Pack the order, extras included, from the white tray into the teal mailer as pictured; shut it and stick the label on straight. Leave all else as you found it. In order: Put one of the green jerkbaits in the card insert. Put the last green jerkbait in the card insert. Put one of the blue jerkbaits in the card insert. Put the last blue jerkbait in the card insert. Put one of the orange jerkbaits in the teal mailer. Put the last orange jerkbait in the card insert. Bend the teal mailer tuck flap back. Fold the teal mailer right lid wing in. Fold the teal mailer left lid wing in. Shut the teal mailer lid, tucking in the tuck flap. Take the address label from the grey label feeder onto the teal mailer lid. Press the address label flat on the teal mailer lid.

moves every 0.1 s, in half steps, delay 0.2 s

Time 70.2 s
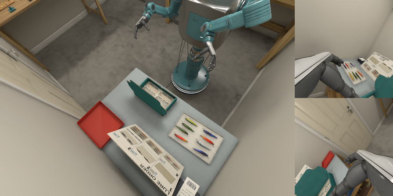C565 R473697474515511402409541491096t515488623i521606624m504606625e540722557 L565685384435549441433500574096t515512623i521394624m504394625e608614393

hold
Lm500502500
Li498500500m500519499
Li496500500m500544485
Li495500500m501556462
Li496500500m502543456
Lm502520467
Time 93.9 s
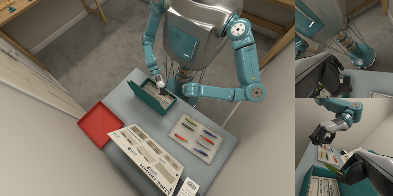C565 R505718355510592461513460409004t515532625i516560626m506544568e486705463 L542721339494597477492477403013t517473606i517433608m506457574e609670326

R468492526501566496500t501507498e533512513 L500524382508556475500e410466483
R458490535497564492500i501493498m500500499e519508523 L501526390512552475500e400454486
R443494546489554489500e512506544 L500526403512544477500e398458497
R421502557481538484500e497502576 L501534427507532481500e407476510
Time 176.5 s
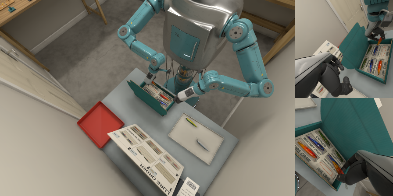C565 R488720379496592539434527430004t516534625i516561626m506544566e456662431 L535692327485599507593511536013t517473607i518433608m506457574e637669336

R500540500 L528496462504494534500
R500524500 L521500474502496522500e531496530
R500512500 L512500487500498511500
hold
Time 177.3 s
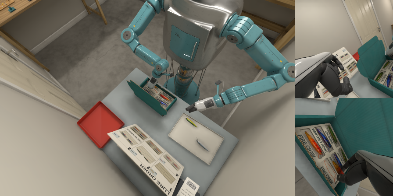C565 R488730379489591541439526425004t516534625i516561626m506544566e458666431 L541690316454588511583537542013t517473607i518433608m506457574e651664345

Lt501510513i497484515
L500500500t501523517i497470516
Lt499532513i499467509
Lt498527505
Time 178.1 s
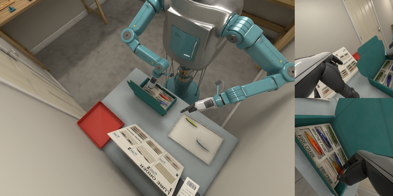C565 R488730379488591541439526425004t516534625i516561626m506544566e458666430 L542690316455588511583537542070t517510624i515395624m506457574e651664345

R500516500 Lt499488501i500511501
R500532500 Lt500483501i500512501
R497540501498502499500 Li500509499
R499540502 Lt500488500i500509500
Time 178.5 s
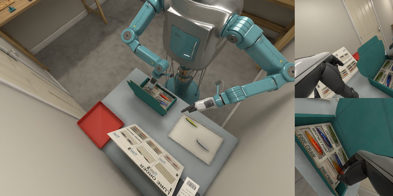C565 R488733379488591541439526425004t516534625i516561626m506544566e459667431 L542690316455588511583537542054t515500624i515406626m506457574e651664345

R499534502 Lt500487500i500512500
R500528500e504506500 Lt500486500i500513500
R498518499 Lt500488500i500511500
R500512500t500505499i501495499 Lt500491500i500512500
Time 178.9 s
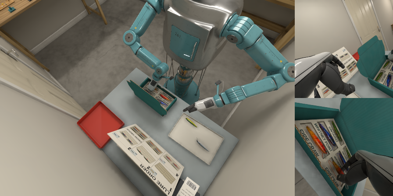C565 R488740379489591540439525425004t516534625i516561626m506544566e461671431 L542690316455588511583537542032t515485624i515419625m506457574e651664345

Rt500502500i500498500 Lt500496500i500508500
R500502500t500499500i500501500 Li500505499m500500499
Rt500499500 Lt500501500i500502500m500499500
Rt500498500i500502500 Lt500497500i500503500m500499500
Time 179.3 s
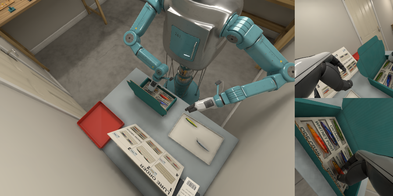C565 R488742379489591540439525425005t515533625i516562626m506544566e461671431 L542690316455588511583537542019t515477624i516430625m506457574e651664345

Rt500498500i500502500 Li500503500m500500499
Lt500499500i500501500m500501500
Ri499502500 Lt500498500i500502500
Ri499502500 Lt500495499i500505499m500500499
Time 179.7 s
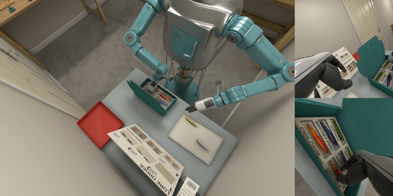C565 R488742379489591540439525425008t515531625i516564626m506544566e461671431 L542690316455588511583537542016t515475624i516432625m506456573e651664345

Ri499503500 Lt500499500i500501500m500500501
Li499499500
Lm500500501
hold
R500494500i500501500
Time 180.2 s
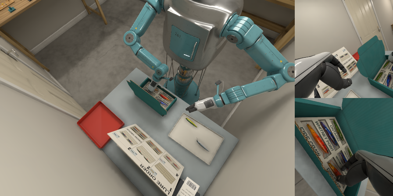C565 R488742379489591540439525425009t515531625i515566626m506544566e461671431 L542690316455588511583537542014t515474624i515433625m506457574e651664345

R500488500
R500476500t500499500i500498500m500500502
R500464500m500498504
R497452501
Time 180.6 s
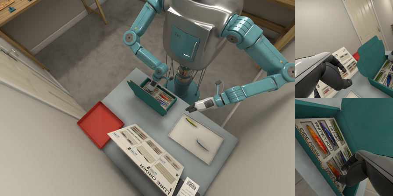C565 R488739379489591540439525425009t515531625i515566626m506544566e460670431 L542690316455588511583537542015t515474624i515433625m506457574e651664345

R496442505497500497500i500498500m500499504
R487424512492498493500e460462525
R476410523486498486500m500500502e444454547
R460404536479498478500m500500502e429454584
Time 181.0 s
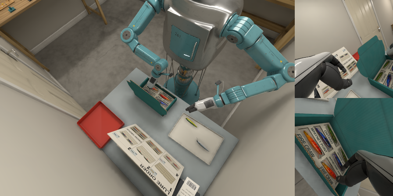C565 R486727380491592537440524424008t515530625i515564626m506542571e455664434 L542690316455588511583537542015t515474624i515433625m506457574e651664345

R447404545473498472500e427456622
R434408551468496468500m500501502e436456653
R426416550464496466500
R415428545460496466500
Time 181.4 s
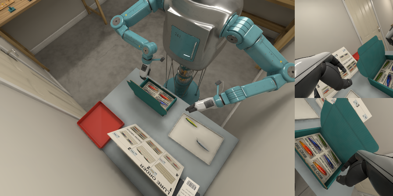C565 R476706388509598518446520418008t515530625i515564626m507542573e440654458 L542690316454588511583537542015t515474624i515433625m506457574e651664345

R405440537456496469500
R394456526451496476500
R386470516448496485500
R393488509448496496500
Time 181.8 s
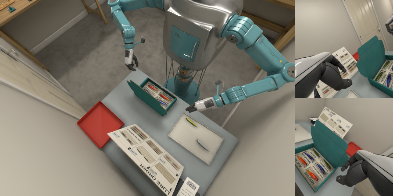C565 R458693395530595487452503413008t515530625i515564626m507543574e440647495 L542690317454588511583537542015t515474624i515433625m506457574e651664345

R405502505452494507500
R419512504456494512500
R435514502464496514500
R450514501472498515500
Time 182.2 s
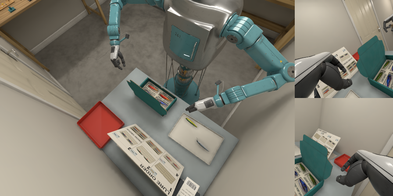C565 R437692395529585457456472415008t515530625i515564626m507543574e444646507 L542690316455588511583537542015t515474624i515433625m506457574e651664345

R457514500475498514500
R457516500475496514500
R455520499474496516500
R449522499468496520500e541614484
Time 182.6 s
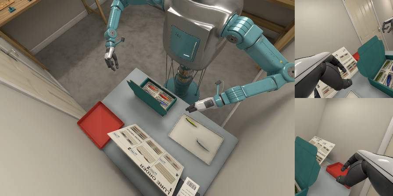C565 R426695395523578441461452421008t515530625i515564626m507543574e447654508 L542690316455588511583537542015t515474624i515433625m506457574e651664345

R450524501468498520500e552622473
R459522505474502516500e547598469
R473514502483502510500
R487506499
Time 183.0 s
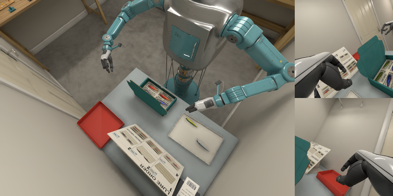C565 R416699395515566426470432433008t515530625i515564626m507543574e456677504 L542690316455588511583537542015t515474624i515433625m506457574e651664345

hold
hold
hold
B496500500
B485501501
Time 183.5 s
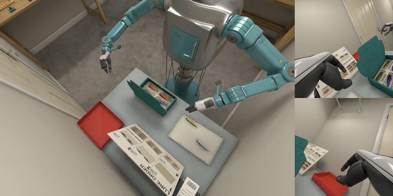C565 R414700395513564424471429436008t515530625i515564626m507543574e457680502 L542690316455588511583537542015t515474624i515433625m506457574e651664345

B470503503
R506496507499500502500 B457505504
R507496505 B452505504
B456504504
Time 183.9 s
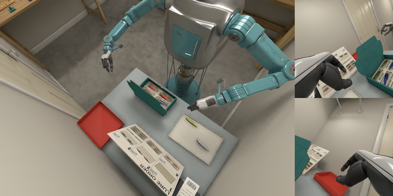C565 R421700399514564424471429435008t515530625i515564626m507543574e465680509 L548690322455589511583537543015t515474624i515433625m506457574e660664354

B468503503
B484502501
hold
hold
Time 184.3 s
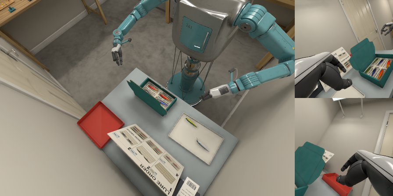C565 R435699410514564424472429435008t515530625i515564626m507543574e476680518 L564690334454588510582538543015t515474624i515433625m506457574e672664364

hold
hold
hold
hold
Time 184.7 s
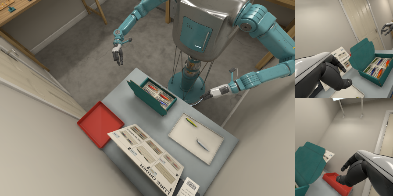C565 R435700409514564424472429435008t515530625i515564626m507543574e476680517 L563690333454588510582537543015t515474624i515433625m506457574e672664364

hold
hold
R509490489505496498500 L490506503502498501500t500498500i500501500
R519478473510494496500t500495500i500505500 L481516503504496500500t500494500i500505500
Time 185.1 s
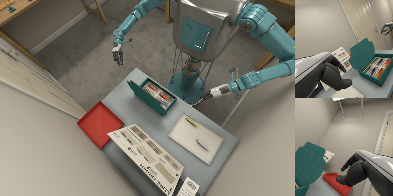C565 R435700410514564424472429435008t515530625i515564626m507543574e476680517 L563690333454588510582537543015t515474624i515433625m506457574e672664364

R530468458517492494500 L470526505508496501500
R541460447520490493500 L461532506510494502500t499495500i500505500
R549452438524492495500 L451538508512492503500t500495500i501505500
R556450432526496495500e450424458 L447542509513490501500t500496500i501505500
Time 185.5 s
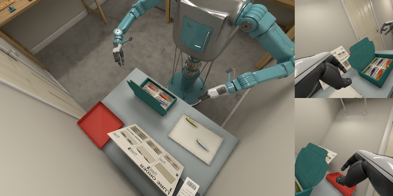C565 R440695403520570431473436428014t515526625i515568626m507543574e468670515 L558694334454588513581536547008t515469624i515436625m506457574e667669362

R553456433522502498500 L451540510513490501500t500496500i500505500
R551462439517506500500 L455536510512492503500t500495500i500505500
R551466443514510502500 L459534510509492504500t500495500i501505500
R551470443511514504500 L460534508509492504500t500495500i501505500
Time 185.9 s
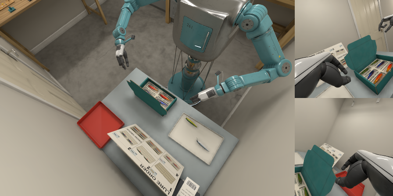C565 R451686389522580444473450417016t515525625i515568626m507543574e459656505 L548702336452586518577531556000t515465625i516442626m506457574e656682364

R550472440509518506500e504534437 L458534507510492502500t500495500i501505500
R550472436508524507500e513548421 L456536508510492502500t500497499i500503499
R558472426508532512500e519544395 L451540510511490504500t501489496i502511496m500500498
R563470418507540516500e526534370 L448546511513488505500t502480492i504521491m500500497
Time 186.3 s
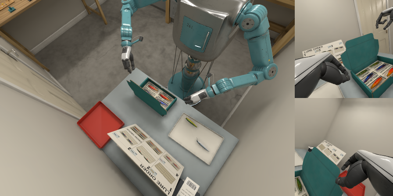C565 R462680377514585449466456417016t515525625i515568626m507543574e459660492 L538710338449583522573528562000t515460625i517446626m506457574e647691367

R565474414506544517500 L448548511511490504500t501491498i501507498m500500497
R559484418504542517500 L452544513509492504500t500496499i500499500m500500497
R545500432503534514500 L462538513t501495498i501502499m500500497
R527514448503524510500 L474532511502498501500t501496498i501502499m500500498
